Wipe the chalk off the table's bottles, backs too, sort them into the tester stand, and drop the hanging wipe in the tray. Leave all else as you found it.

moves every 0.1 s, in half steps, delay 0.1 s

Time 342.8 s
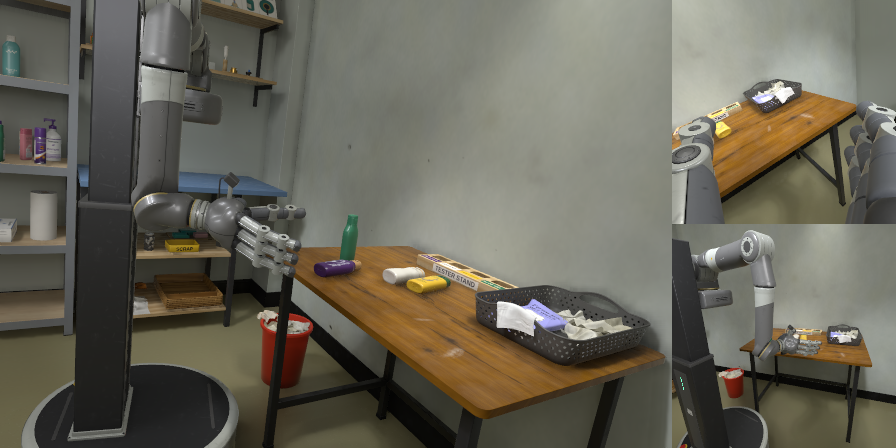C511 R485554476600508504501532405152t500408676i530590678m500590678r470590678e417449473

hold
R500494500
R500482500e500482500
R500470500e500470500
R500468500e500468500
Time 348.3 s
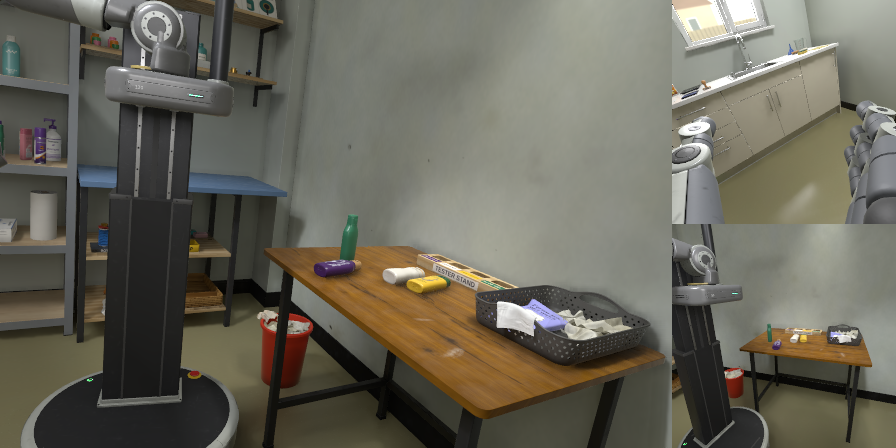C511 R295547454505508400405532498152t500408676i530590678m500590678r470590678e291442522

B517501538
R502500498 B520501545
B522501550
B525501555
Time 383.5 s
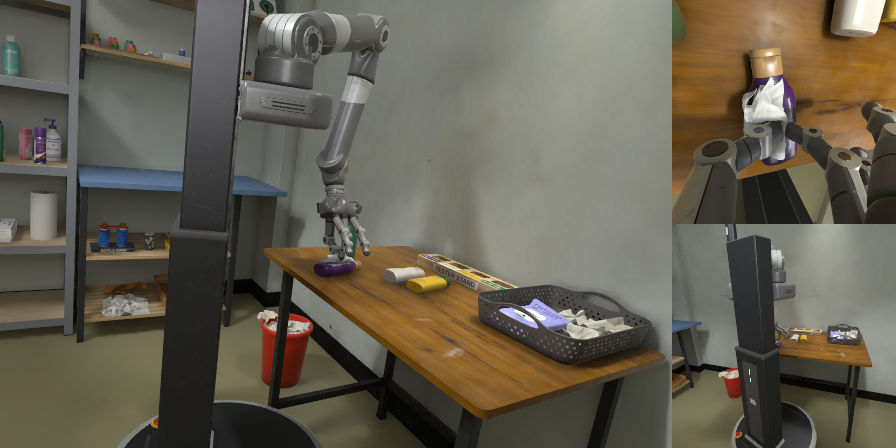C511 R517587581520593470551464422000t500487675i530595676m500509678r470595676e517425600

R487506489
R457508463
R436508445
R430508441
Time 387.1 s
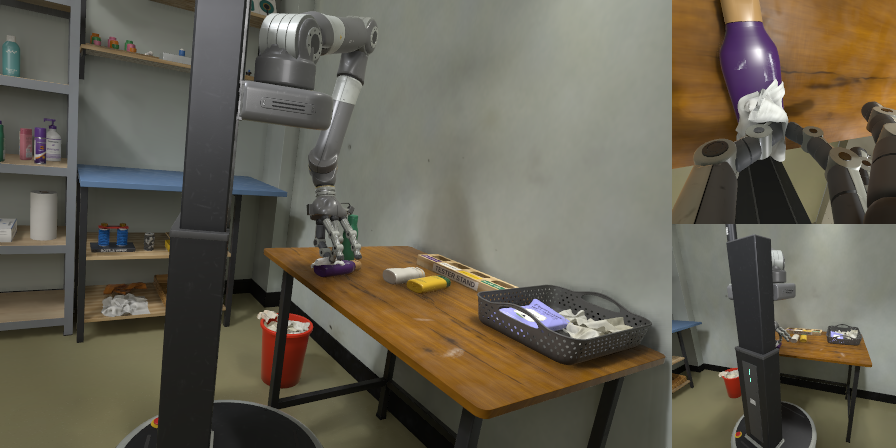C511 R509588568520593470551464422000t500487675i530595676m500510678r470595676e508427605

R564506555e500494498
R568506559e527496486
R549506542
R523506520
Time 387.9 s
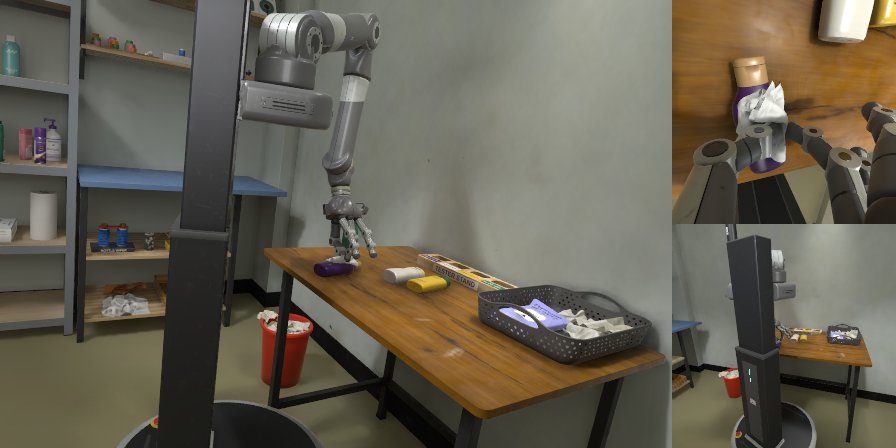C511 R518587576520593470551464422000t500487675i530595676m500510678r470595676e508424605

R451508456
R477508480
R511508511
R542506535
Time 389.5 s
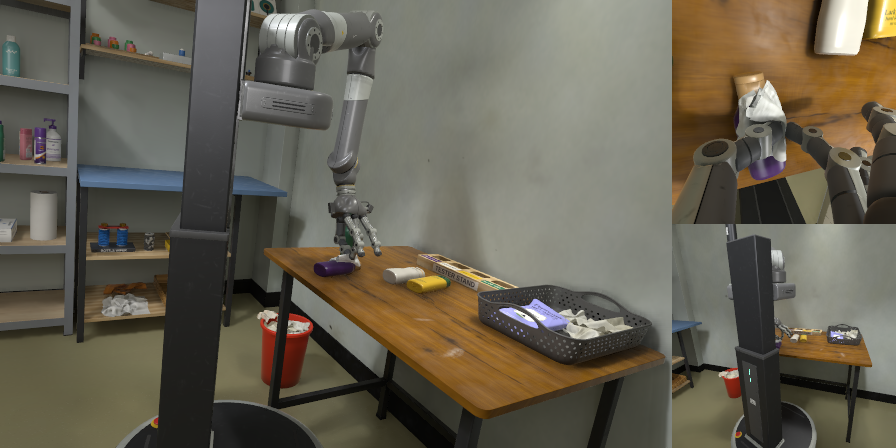C511 R524586579520594471550465421000t500487675i530595676m500509678r470595676e510422603

R515460457510510497500e529458466
R520470451512512497500e568466445
R522478451512512497500e581476436
R520480451512512497500e577480433
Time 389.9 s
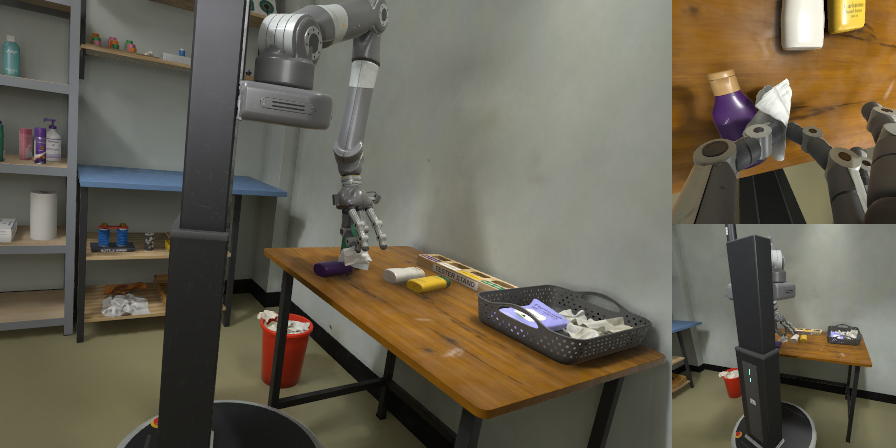C511 R527578572520595476545469416000t500487675i530595676m500509678r470595676e516413596

R522488441514512497500e582490424
R527500428518516497500e593506411
R534510420520518497500e595516403
R534524414520518499500e594532399
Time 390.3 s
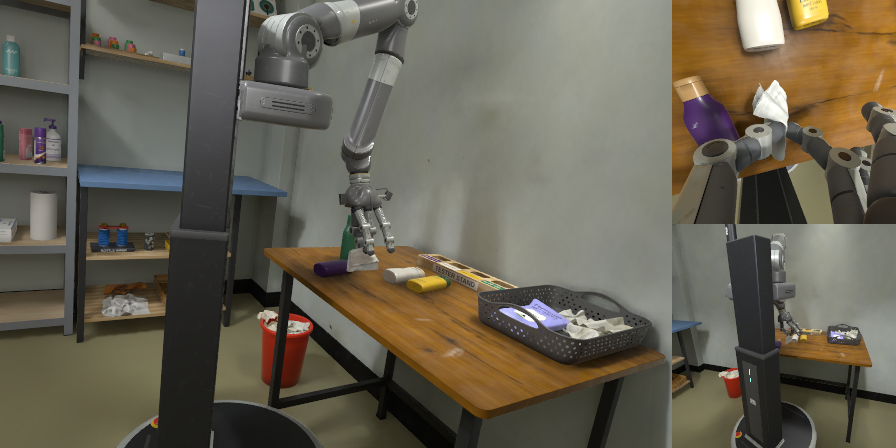C511 R533575557521597485533479408000t500487675i530595676m500509678r470595676e534411579

R535538412520520501500e588548394
R530552422520518503500e583558386
R527558434516514503500
R518554451512510503500
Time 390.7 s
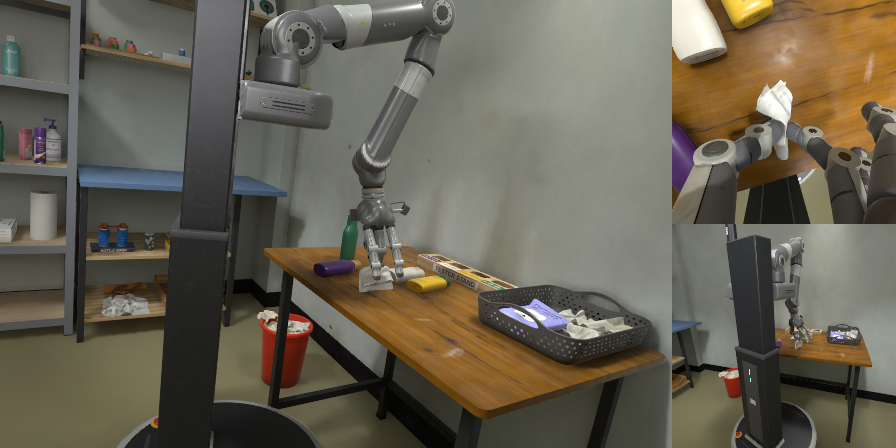C511 R539581541519598495521491403000t500487675i530595676m500509678r470595676e553421555

R510546473508508501500
R507532486
R504520494
R500510498500500500500
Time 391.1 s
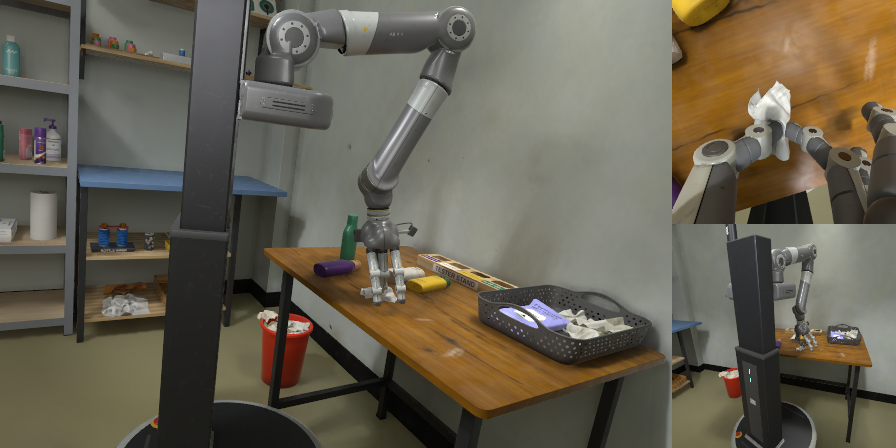C511 R543593532517598502514500401000t500487675i530595676m500509678r470595676e561432540

hold
hold
hold
hold
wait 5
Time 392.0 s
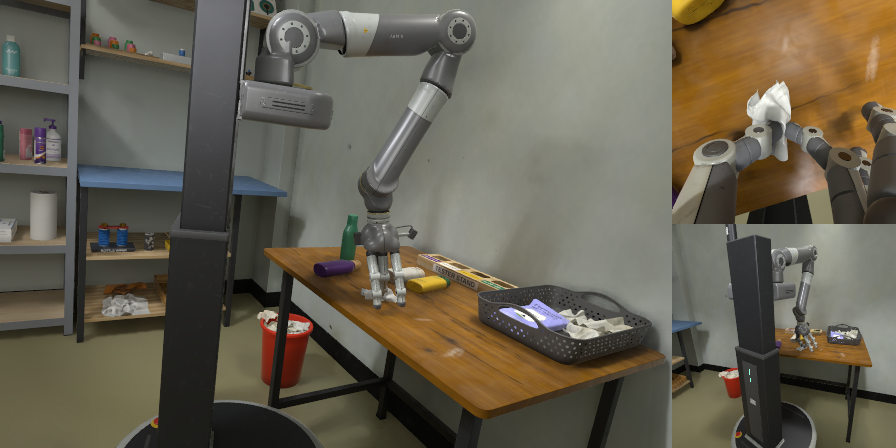C511 R543595532518598502514500401000t500487675i530595676m500509678r470595676e562433539

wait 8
R498488504
R495474508500498500500
R489458519496496502500
R480446533492494503500e463442569
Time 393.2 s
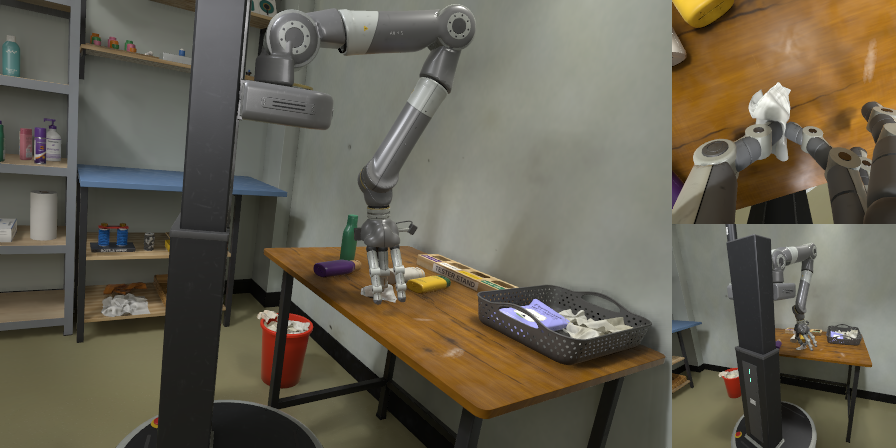C511 R542591533517598502515499401000t500487675i530595676m500509678r470595676e561430540

R470438550490488503500e442432600
R463438563486486505500e423428617
R461452567485486507500e418440610
R461468567485486507500e414456602
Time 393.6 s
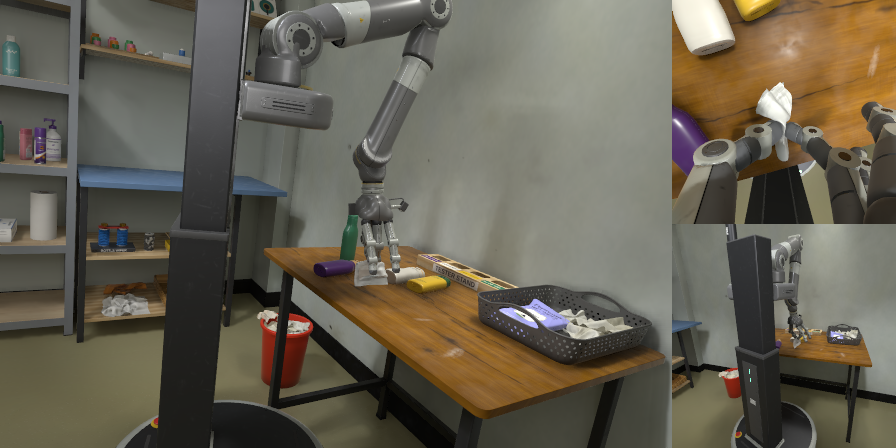C511 R536577545515599495524491403000t500487675i530595676m500509678r470595676e549415560

R463476563486486505500e406468601
R463482563488488505500e403476595
R463488561490488503500e399486589
R466492558490488501500
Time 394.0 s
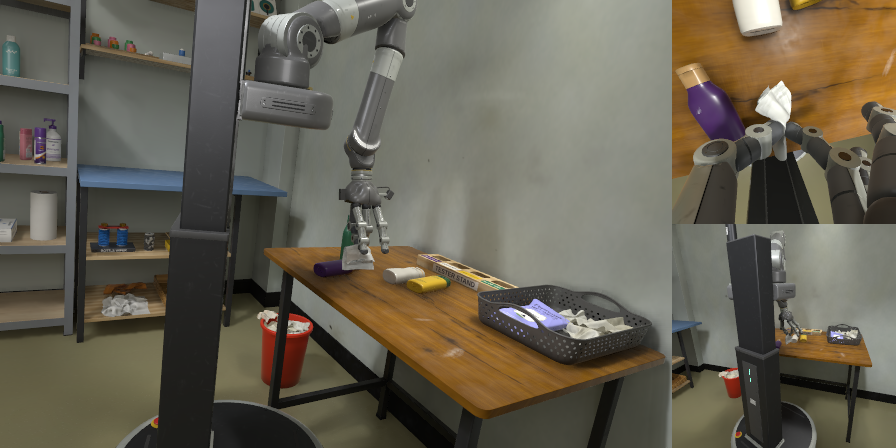C511 R527572559511598486533483407000t500487675i530595676m500509678r470595676e529407582

R468496556488488501500
R468500556488490499500
R468502554490490497500
R470504554490488497500
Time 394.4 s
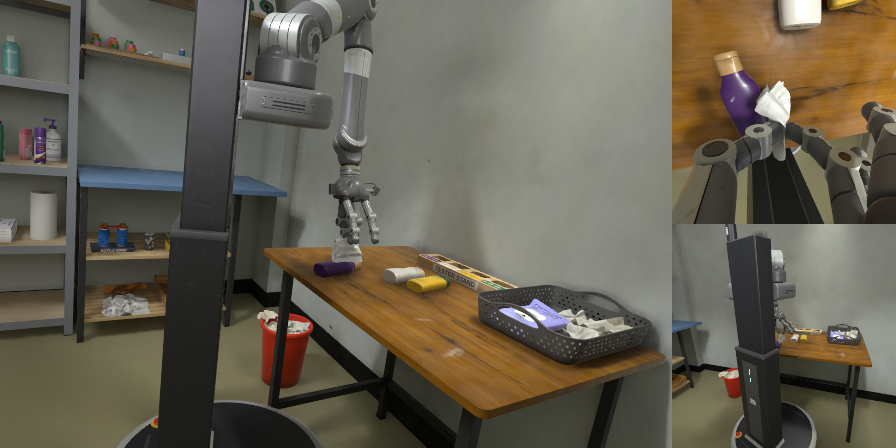C511 R520572571513597479541476412000t500487675i530595676m500509678r470595676e504407599

R470512554488488497500
R468520554488488495500e375542539
R473528544490488495500e408548527
R486536527492490497500
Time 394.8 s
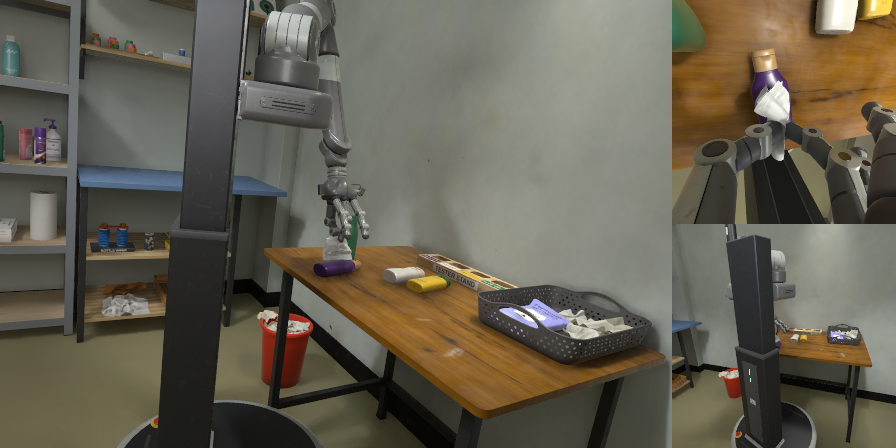C511 R513575583517595473548468418000t500487675i530595676m500509678r470595676e476414609

R498538506494492498500
R509534489
R511526485
R511516487
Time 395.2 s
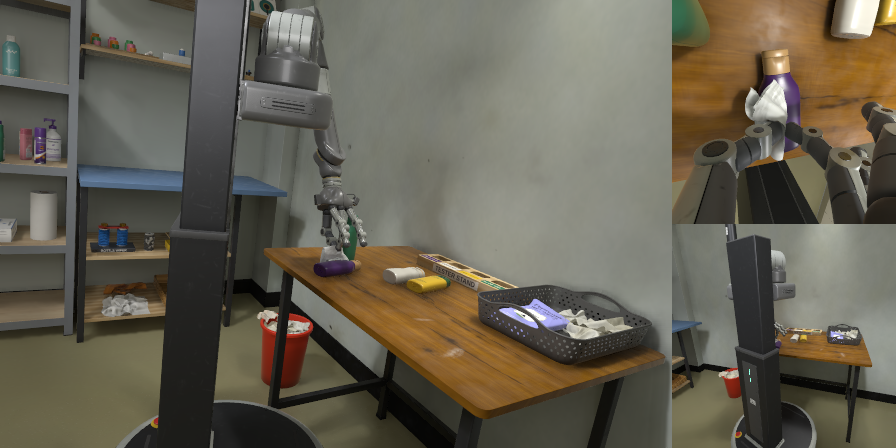C511 R513583583520593470551464422000t500487675i530595676m500509678r470595676e468424614

R505506490
R500502496
hold
hold
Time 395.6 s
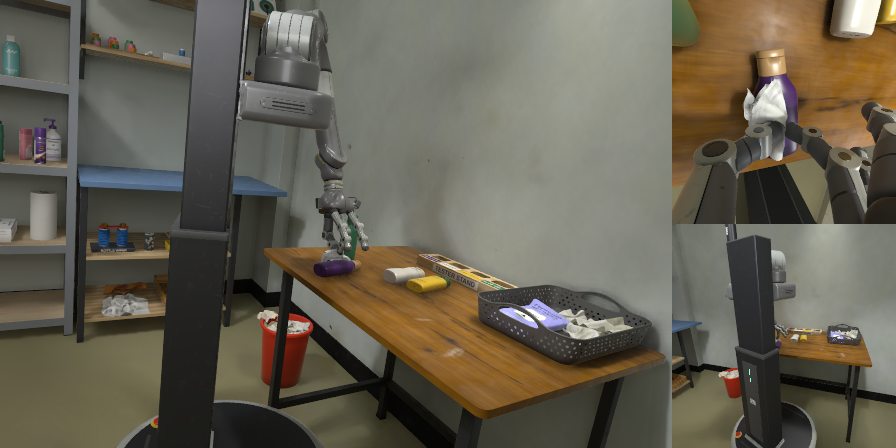C511 R514584582520593470551464422000t500487675i530595676m500509678r470595676e472426614

R502500498
R509508487
R514516477
R513516483
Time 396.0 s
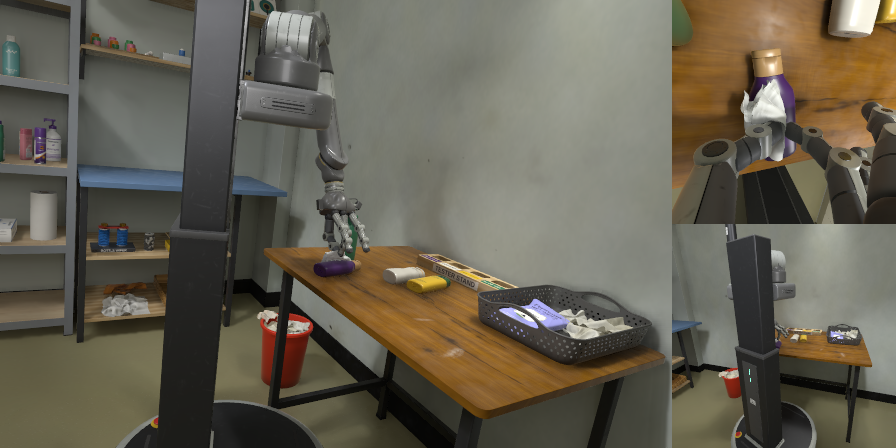C511 R515586580520593470551464422000t500487675i530595676m500509678r470595676e473426614

R507510492
R500506498
hold
hold
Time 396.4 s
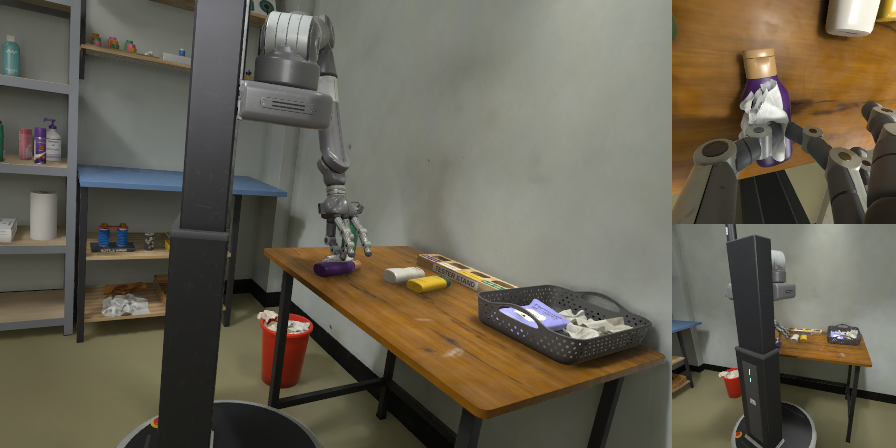C511 R517587578520593470551464422000t500487675i530595676m500509678r470595676e477429615

hold
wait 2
R505504514
R512506531
R521506536
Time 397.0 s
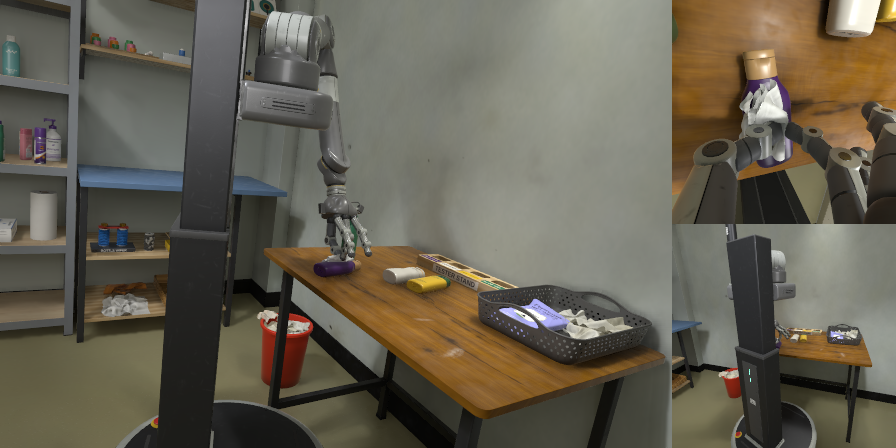C511 R517587579520593470551464422000t500487675i530595676m500510678r470595676e477429615

R526506530
R506506506
R481506483
R466506469
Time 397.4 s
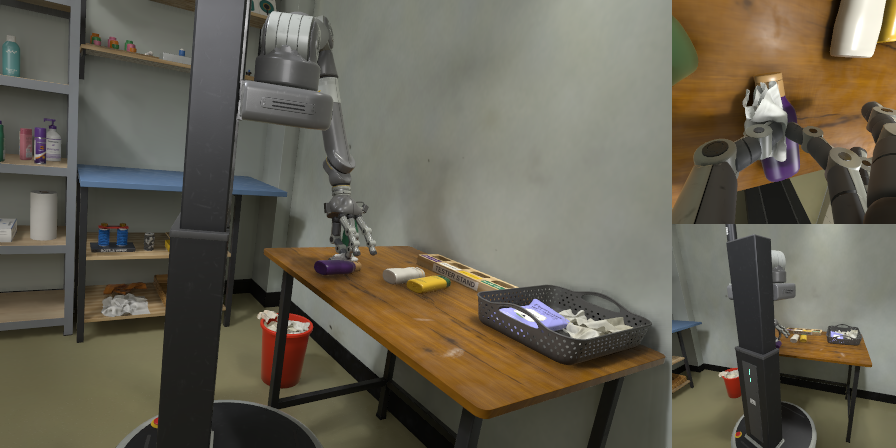C511 R520587585520593470551464422000t500487675i530595676m500510678r470595676e476429615

R468506472
R493506491
R519506515
R532506528
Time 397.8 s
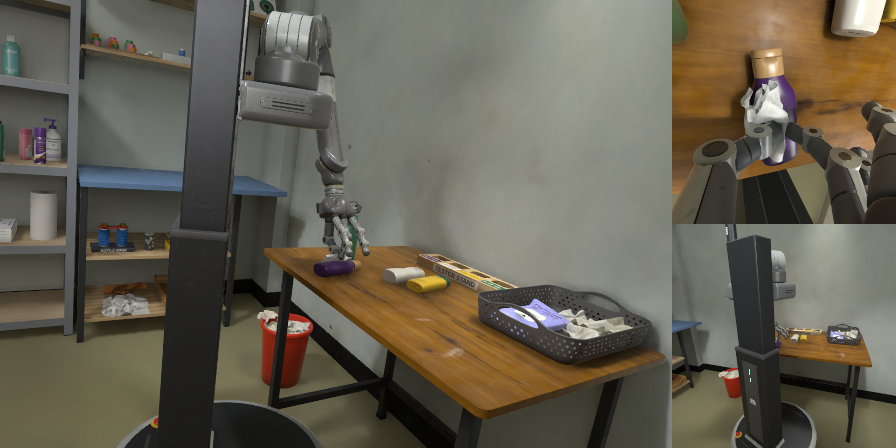C511 R516587580520593471551464422000t500487675i530595676m500510678r470595676e475429615

R532506528
R508506507
R481506483
R466506469
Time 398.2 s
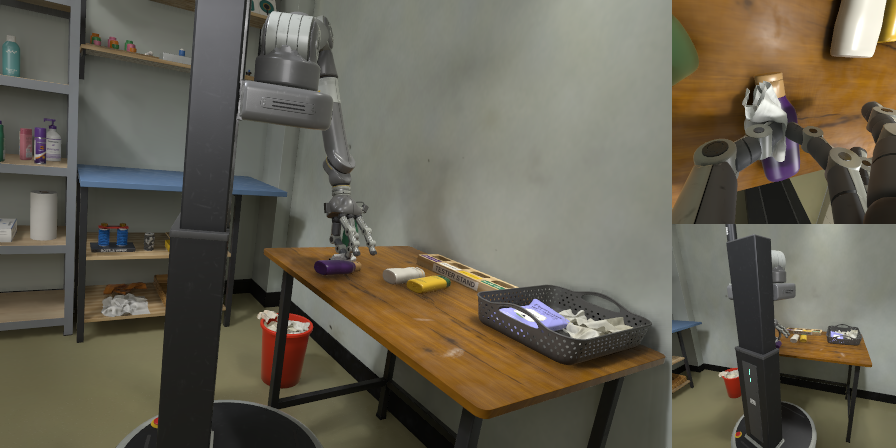C511 R520587585520593470551464422000t500487675i530595676m500510678r470595676e476429615

R468506470
R493506491
R519506515
R534506531
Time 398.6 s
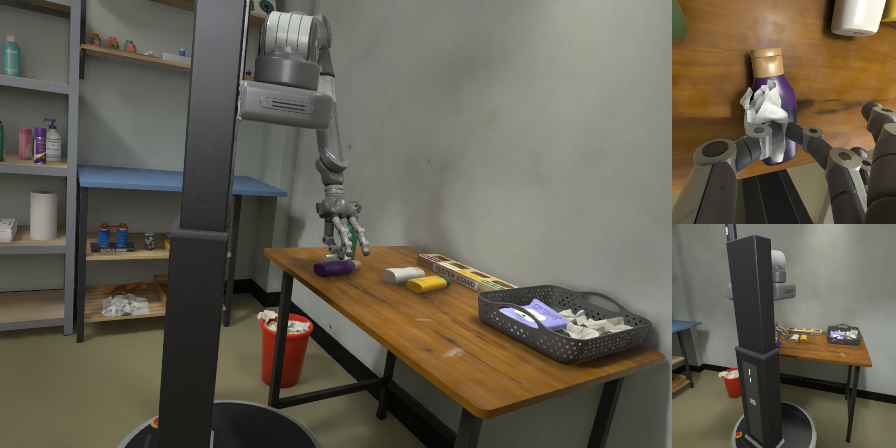C511 R515587580520593471551464422000t500487675i530595676m500510678r470595676e475429615

R532506528
R508506507
R481506481
R466506469
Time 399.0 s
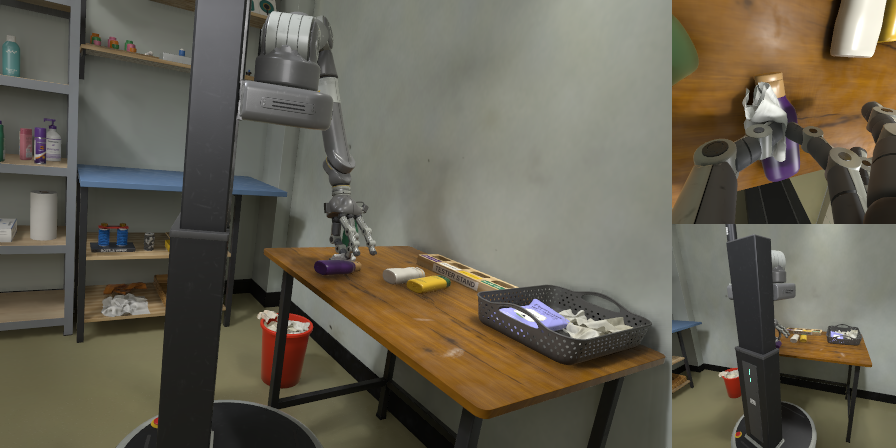C511 R520587585520593470551464422000t500487675i530595676m500510678r470595676e476429615

R468506472
R492506493
R519506515
R528506524
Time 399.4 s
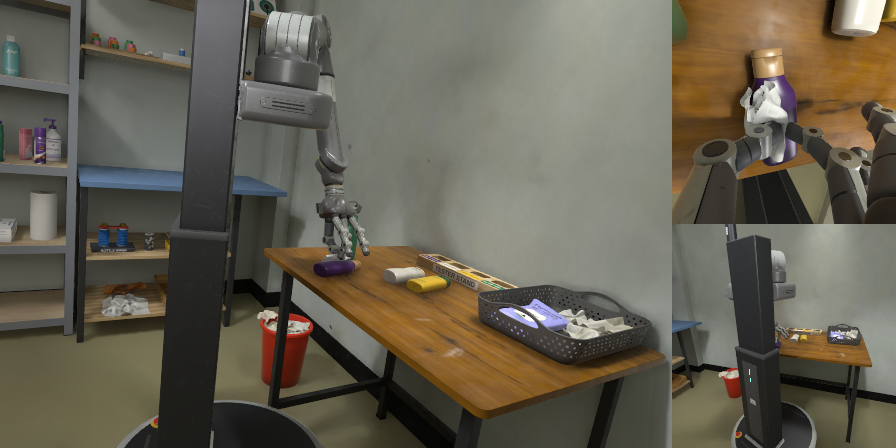C511 R515587580520593471551464422000t500487675i530595676m500510678r470595676e475429615

R526506524
R515506513
R506506504
hold
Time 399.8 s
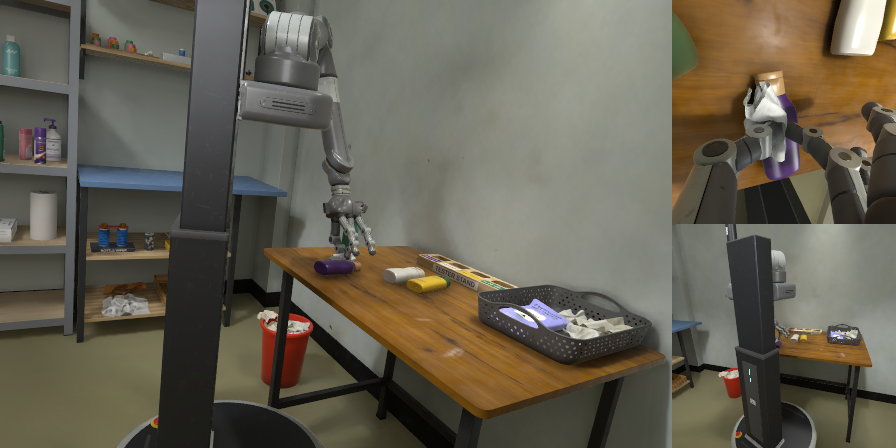C511 R520587585520593470551464422000t500487675i530595676m500510678r470595676e475429615

hold
R504492494
R507478486500502500500
R514460469500506498500
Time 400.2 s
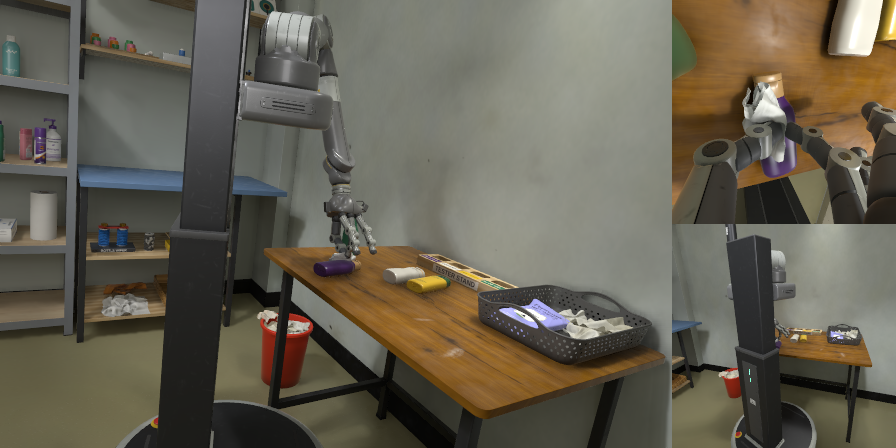C511 R521586584520593470551464422000t500487675i530595676m500509678r470595676e476429615

R522450449502508498500
R529452430508512497500
R537462412510518495500
R538480415512518497500e628466447
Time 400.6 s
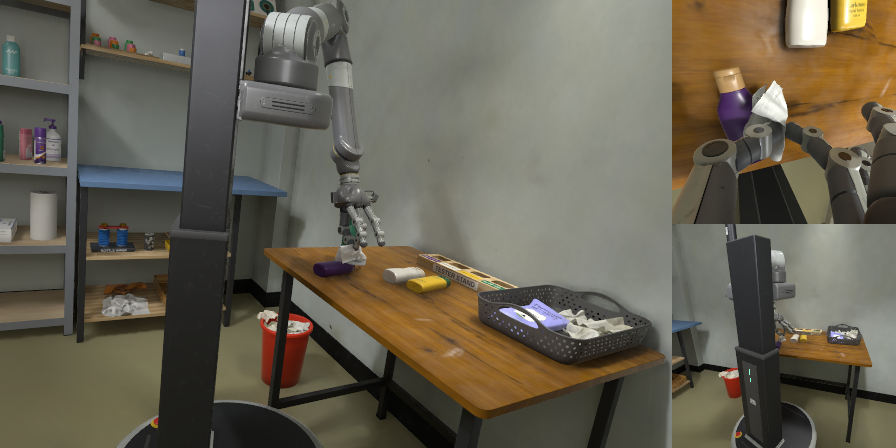C511 R526576571520594473544466417000t500487675i530595676m500509678r470595676e486418610

R534496424514516497500e626486445
R529504430514514497500e614500444
R527514430516514499500e613514440
R529524430520516499500e615528432
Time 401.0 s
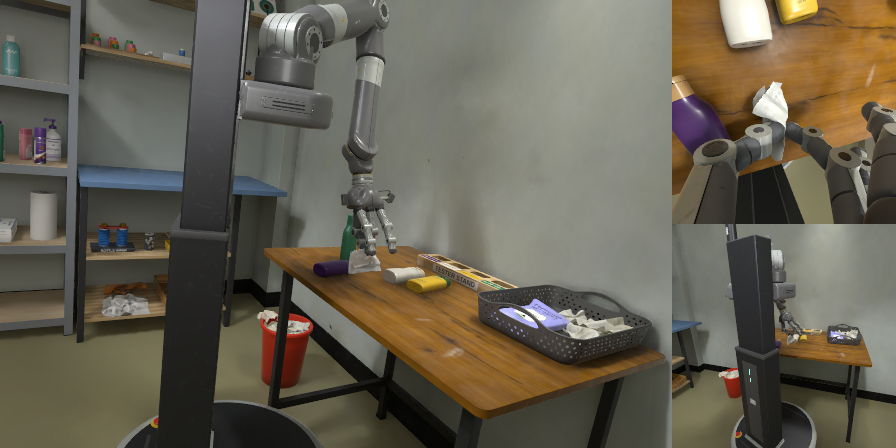C511 R534575554519596480533475409000t500487675i530595676m500509678r470595676e513414598

R529530428522516500500e610540428
R527538432522516500500e604552423
R525548438520516499500e603560411
R522552445518514499500e591560408
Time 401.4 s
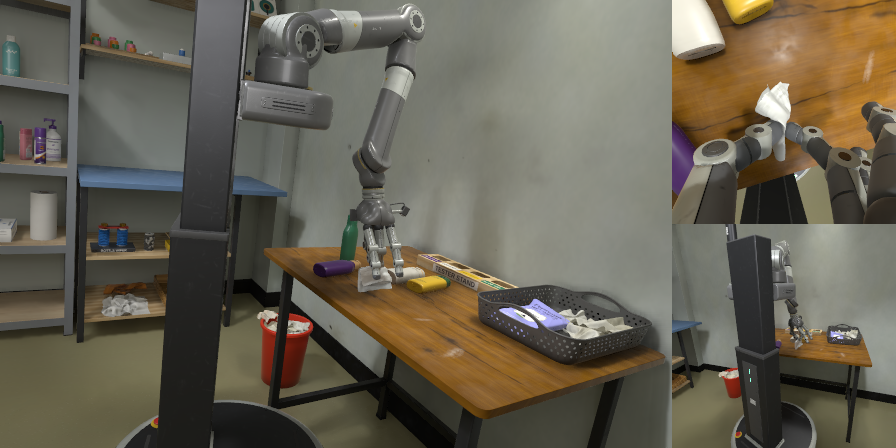C511 R539583540518598494521490403000t500487675i530595676m500509678r470595676e538422582

R517550459514510501500
R510540475510506501500
R505528488
R502516496
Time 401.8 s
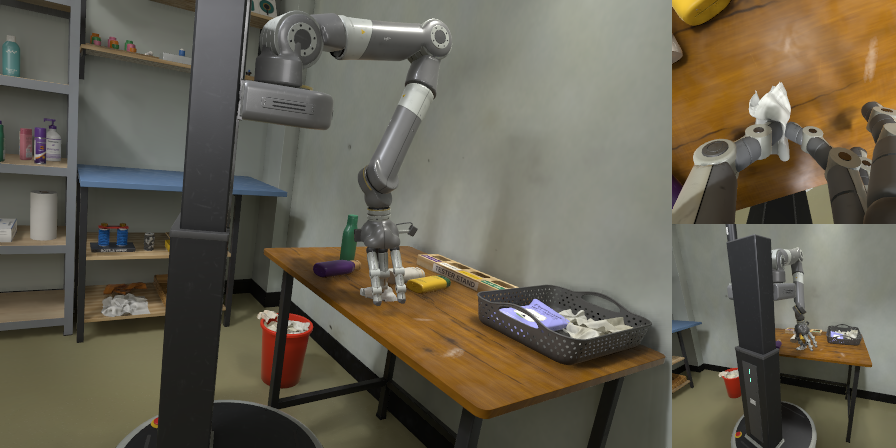C511 R543593532517598502514500401000t500487675i530595676m500509678r470595676e553434564

hold
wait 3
Rt500516492i500501500m500473485r500501500
Rt500503497i500510495m500490493r500510495
Rt500482500i500523486m500516499r500523486
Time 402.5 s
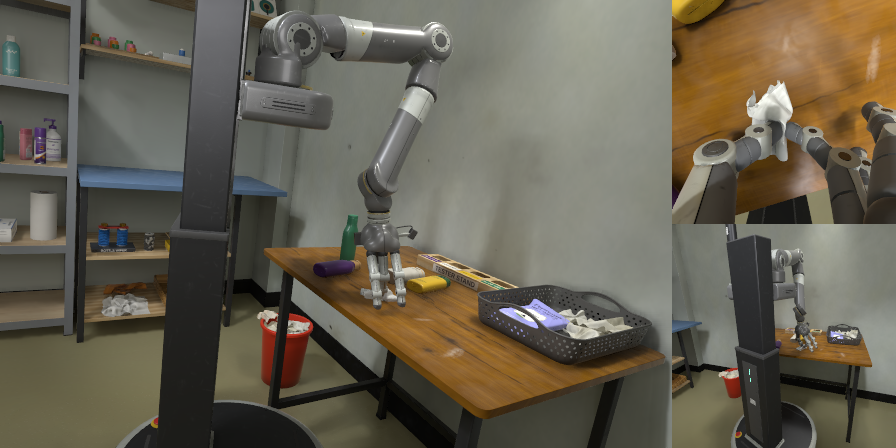C511 R543595532517598502514500401000t500487675i530595676m500509678r470595676e554436563

R500498500t500470501i500522486m500532500r500522486
Rt500469501i500518487m500535502r500518487
Rt500480500i500511491m500522501r500511491
Rt500491500m500508500
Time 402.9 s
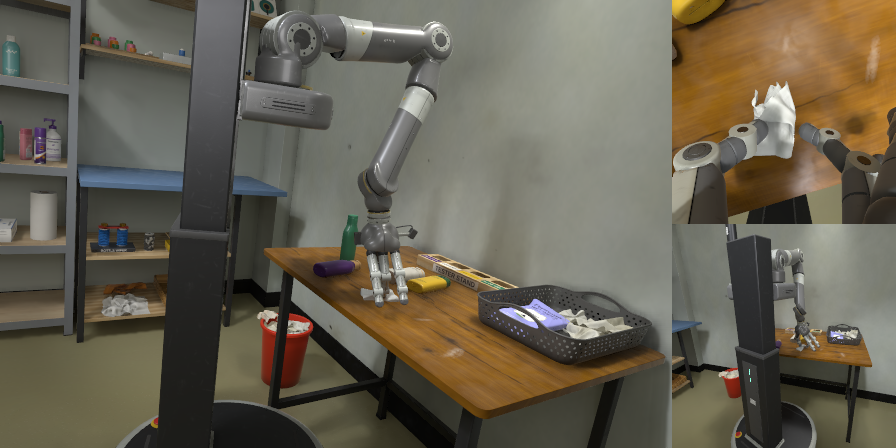C511 R543594532517598502514500401046t500465676i530618663m500534678r470618663e554436563

Rt500498500i500504497r500504497
hold
R500498500
R500496500
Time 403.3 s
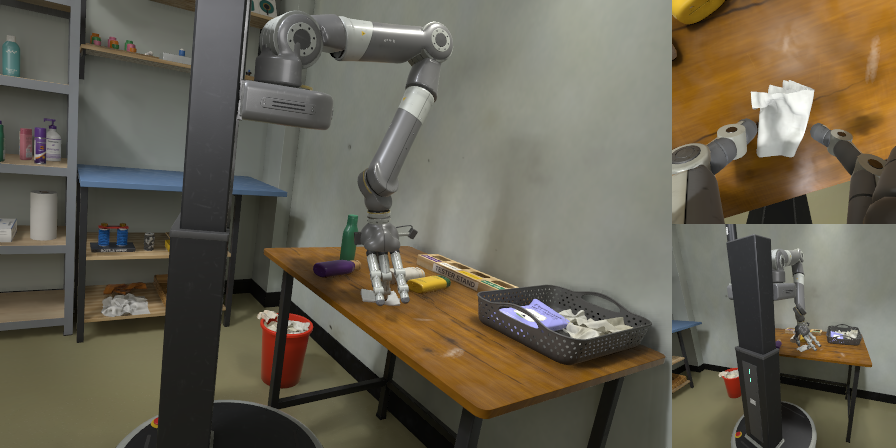C511 R543594532517598502514500401062t500456676i530625657m500542678r470625657e554436563

R500494500
R500492500
R500486500
R502478502e494474502
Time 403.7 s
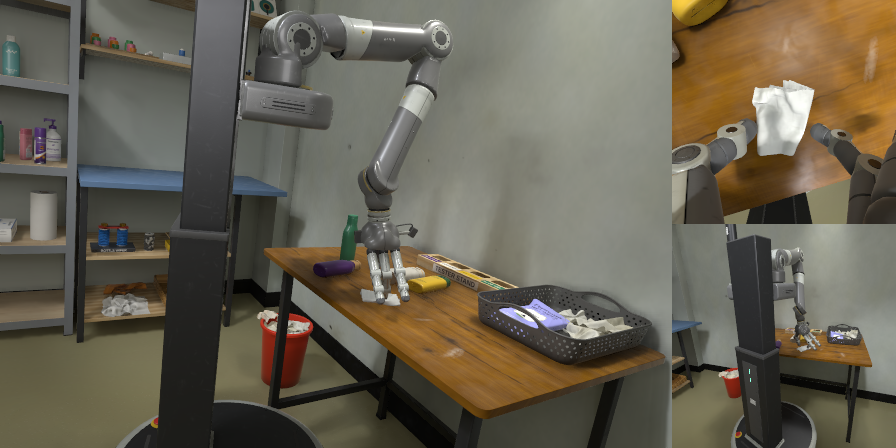C511 R543593532517598502514500401062t500456676i530625657m500542678r470625657e554435563

R507464513498498502500e483454509
R516452527496494504500e471432516
R529444548491490509500e456414521
R541446565487488513500e450410520
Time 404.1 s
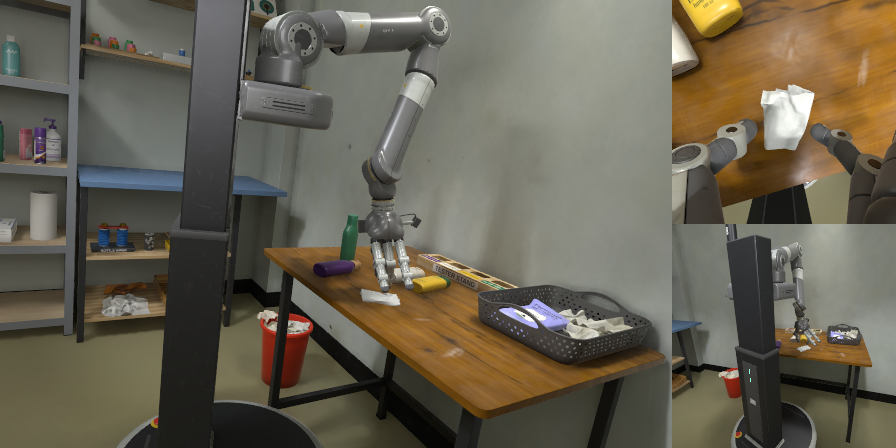C511 R545585535516599501516498401062t500456676i530625657m500542678r470625657e550425565

R548458578485486517500e462428505
R552470582485484519500
R554480580484484521500
R554490580488484523500
